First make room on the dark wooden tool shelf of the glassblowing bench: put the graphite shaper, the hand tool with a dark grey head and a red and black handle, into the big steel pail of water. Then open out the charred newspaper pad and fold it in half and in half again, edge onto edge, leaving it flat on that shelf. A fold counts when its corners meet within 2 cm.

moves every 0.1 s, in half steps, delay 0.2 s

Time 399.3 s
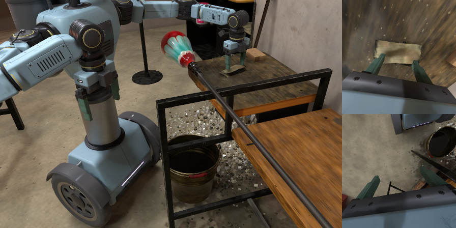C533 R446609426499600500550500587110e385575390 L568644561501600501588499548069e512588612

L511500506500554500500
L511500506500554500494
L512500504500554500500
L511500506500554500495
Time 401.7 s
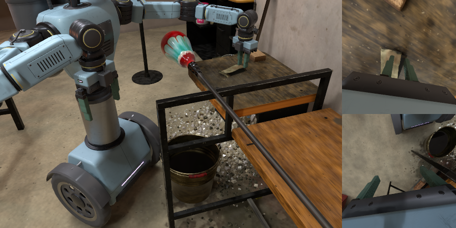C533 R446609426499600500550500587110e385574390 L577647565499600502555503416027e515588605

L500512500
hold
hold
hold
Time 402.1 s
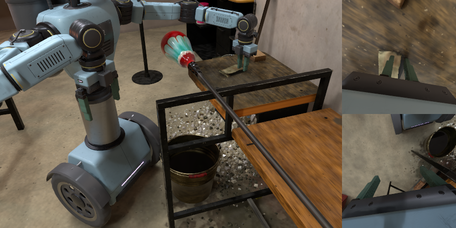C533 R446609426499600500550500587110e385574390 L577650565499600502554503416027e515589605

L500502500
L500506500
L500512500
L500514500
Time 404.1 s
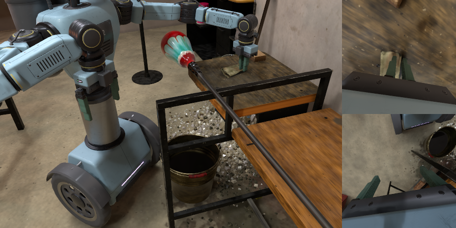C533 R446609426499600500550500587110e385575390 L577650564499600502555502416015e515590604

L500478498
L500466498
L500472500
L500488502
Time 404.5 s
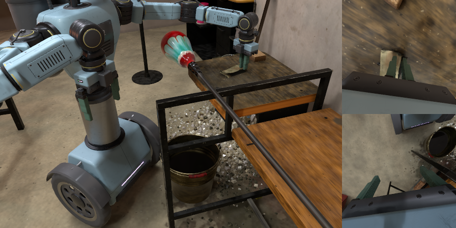C533 R446609426499600500550500587110e385575390 L578647563499600502555502416014e515589604

L500498500
hold
L503504494
L508508487502500500500
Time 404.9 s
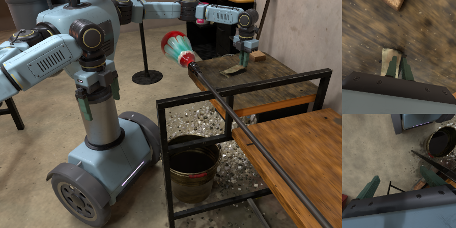C533 R446609426499600500550500587110e385574390 L577645563499600502555502416014e515588604

L506514487
L503518494
L502520500
L500518500
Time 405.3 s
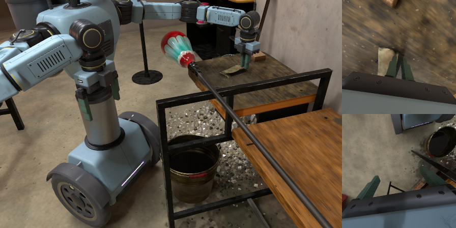C533 R446609426499600500550500587110e385574390 L579647561499600502555503416014e516589601

hold
L500504500
hold
hold
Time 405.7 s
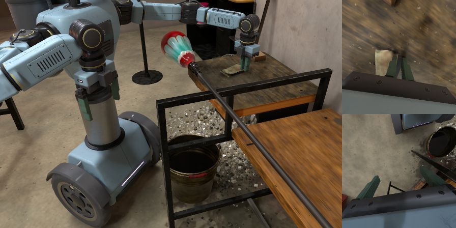C533 R446609426499600500550500587110e385574390 L579650561499600502555503416014e516590601

hold
L500506500
L500510500
L500510500
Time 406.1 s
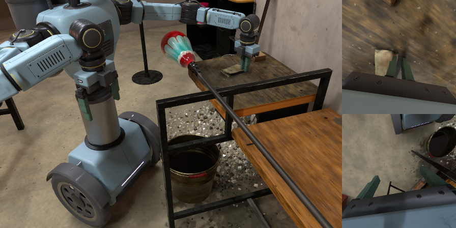C533 R446609426499600500550500587110e385574390 L579650561499600502555503416014e516590601

L500512500
hold
hold
hold
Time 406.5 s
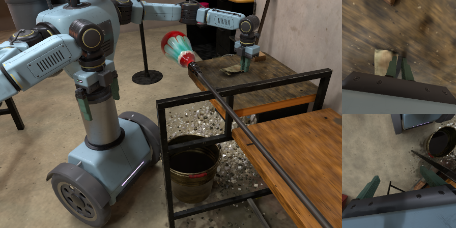C533 R446609426499600500550500587110e385574390 L579650561499600502555502416014e516590601

hold
L500514500502500502500
L500514502503500505500
hold
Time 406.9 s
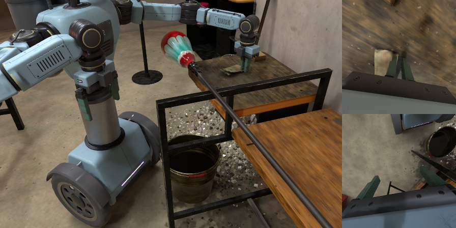C533 R446609426499600500550500587110e385575390 L579650561498600503555503416014e517590600

L500516502
hold
hold
hold
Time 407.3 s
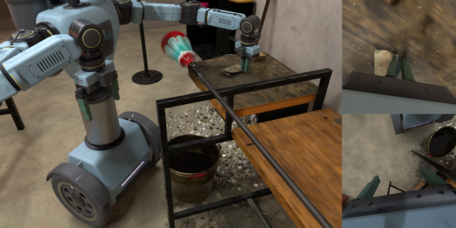C533 R446609426500600500550500587110e385575390 L579650561498600503555504416014e517590599

L500516502502500500496
L497516504504500503500
L497516506504500503495
L495516507504500503500
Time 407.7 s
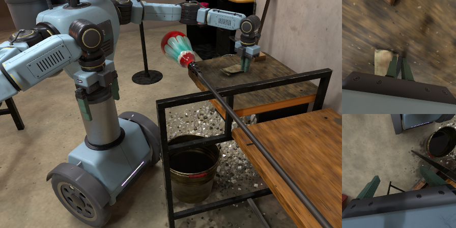C533 R446609426499600500550500587110e385575390 L579650561498600504555505416011e517590599

L495516509504500503497
L495516509
L495516509504500503506
hold
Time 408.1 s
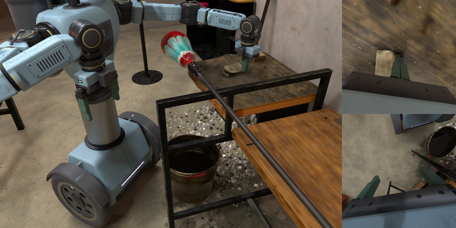C533 R446609426499600500550500587110e385575390 L578650562497600505555506416000e517590599

hold
hold
hold
hold
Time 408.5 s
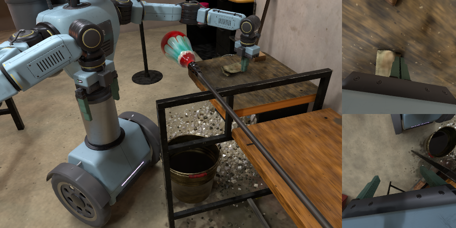C533 R446609426499600500550500587110e385574390 L578650562497600505555506416002e517590599

L499496504
L497488506502500502526
L494474503498500500500
L490466501496500497540
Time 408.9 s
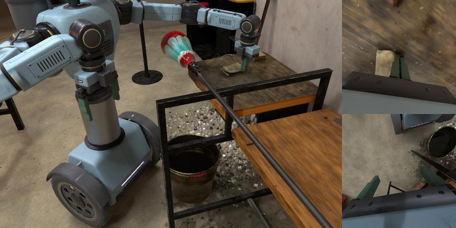C533 R446609426499600500550500587110e385575390 L578649563496600506555507417009e517590600

L490468501494502497532
L490476501492502497500
L494486501
hold
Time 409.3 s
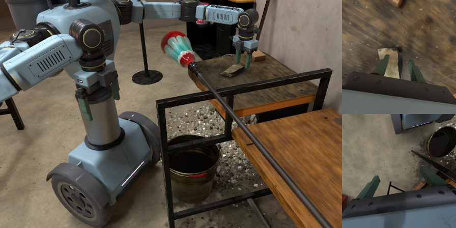C533 R446609426499600500550500587110e385574390 L576643563498600502554502416055e515587605

L500500500
hold
L498500498500498500500
L487500492500494500497
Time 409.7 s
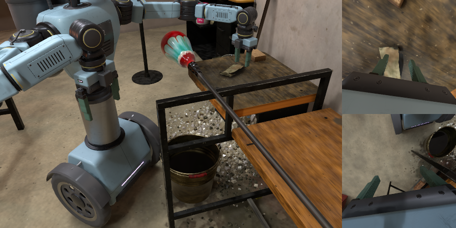C533 R446609426499600500550500587110e385574390 L575642563498600501554502416055e515587606

L472498484500488498500
L461496478500482498500
L453496473498480500496
L452496471498480500500
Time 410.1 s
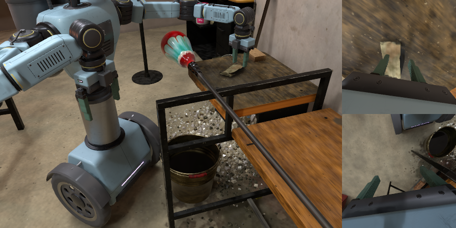C533 R446609426499600500550500587110e385574390 L571642560499600501560501420052e514587607

L454496471500480500500
L461496476500484500500
L470498484498488500500
L483500492
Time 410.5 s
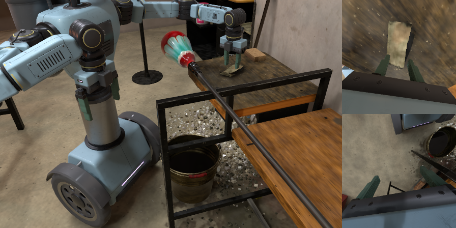C533 R446609426499600500550500587110e385575390 L560641554500600501572500430048e512588611

L495500495500498500497
hold
hold
hold
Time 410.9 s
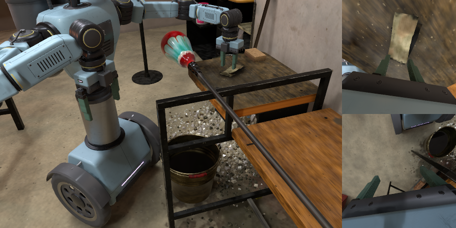C533 R446609426499600500550500587110e385575390 L558641552501600500574500433045e512588612

hold
hold
L499512504500500502506
L499524506502500502500
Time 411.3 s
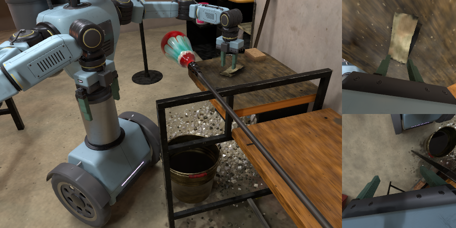C533 R446609426499600500550500587110e385575390 L558641552500600500574500433045e512588612

L499530504502500502500
L500532500
L500528500
L500524500
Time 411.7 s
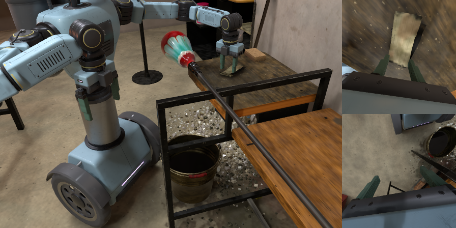C533 R446609426499600500550500587110e385575390 L558647553499600501574501433051e512590612

L500514500
hold
hold
hold
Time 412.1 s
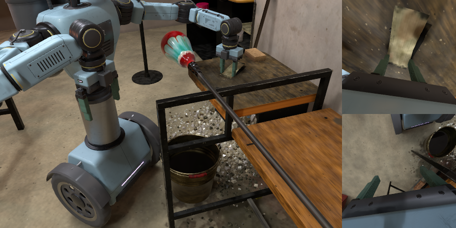C533 R446609426499600500550500587110e385574390 L558650553499600501574501433051e511591611

L500502500
L500506500
L500508500
L500510500
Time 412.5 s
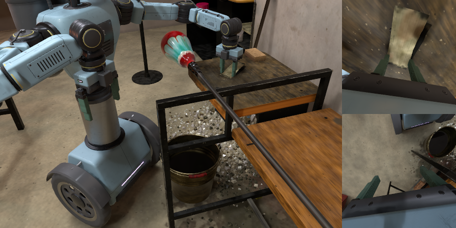C533 R446609426499600500550500587110e385575390 L558650553499600501574501433051e511591611

L500510500
hold
hold
L500510500500500500495
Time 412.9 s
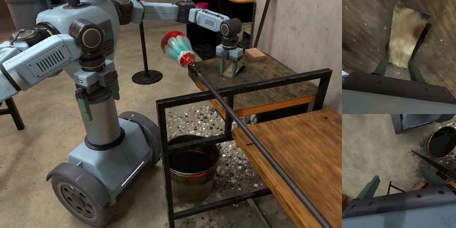C533 R446609426499600500550500587110e385574390 L558650553499600500574501433051e511592611

L500512500
L500512500500500502494
L502512498
hold
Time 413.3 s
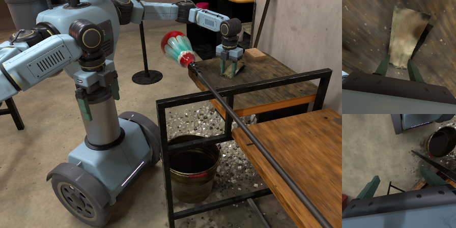C533 R446609426499600500550500587110e385575390 L558650553499600500574501433043e511592611

L502514498
hold
hold
L500498500
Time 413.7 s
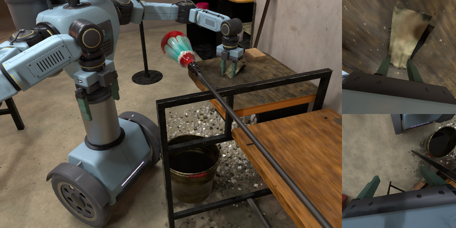C533 R446609426499600500550500587110e385575390 L558650553499600500574501433043e512592611

L500494500500500500509
L500484500
L500474500500500498511
L500468498
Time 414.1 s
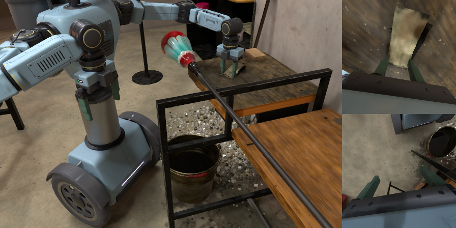C533 R446609426499600500550500587110e385575390 L558650553499600500574501433052e512592611

L500466500500500498505
L500470500
L500476500
L500486500
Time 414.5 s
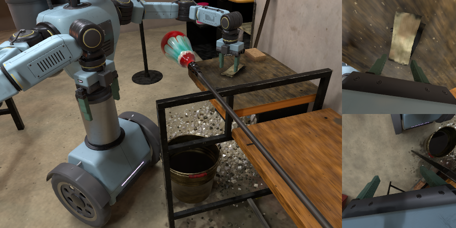C533 R446609426499600500550500587110e385574390 L558642553500600501574500433065e512589612

hold
hold
hold
L512498512500502500508
